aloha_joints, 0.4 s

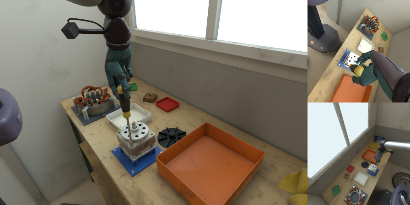R joints 77 34 55 95 -14 68 -106, 418 -247 1130, 2 -39 -92, 9 92 -38, 44, tips 15 18 125, 24 76 126, 7 76 126, -10 40 66, -21 39 59. Torso joints 797. Base. Camera 221 -652 1360, 51 69 -51, 78 -62 -5
[1.345, 0.600, 0.967, 1.652, -0.249, 1.179, -1.854, 0.46, 0.015, 0.018, 0.125, 0.024, 0.076, 0.126, 0.007, 0.076, 0.126, -0.010, 0.040, 0.066, -0.021, 0.039, 0.059, 0.797, 0.000, 0.000, 0.000]

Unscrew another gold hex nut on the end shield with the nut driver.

[1.299, 0.427, 0.746, 1.774, -0.027, 0.822, -0.990, 0.45, 0.015, 0.018, 0.125, 0.025, 0.077, 0.126, 0.007, 0.076, 0.126, -0.010, 0.040, 0.065, -0.021, 0.039, 0.060, 0.797, 0.000, 0.000, 0.000]
